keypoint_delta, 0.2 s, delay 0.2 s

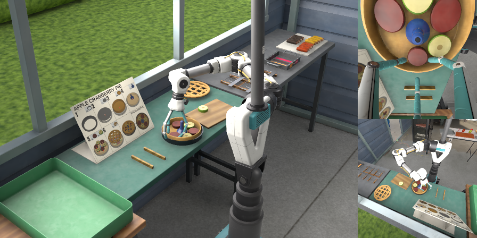R -35 1317 1957, -16 97 -20, 38 -13 -92, 70, tips 0 -42 199, 36 21 200, -36 21 199. Base. Camera 1355, 0 53 85, 100 0 0

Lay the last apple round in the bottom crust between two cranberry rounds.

R519428528502502512486500496t500497500i502501500m497501500 B500500500
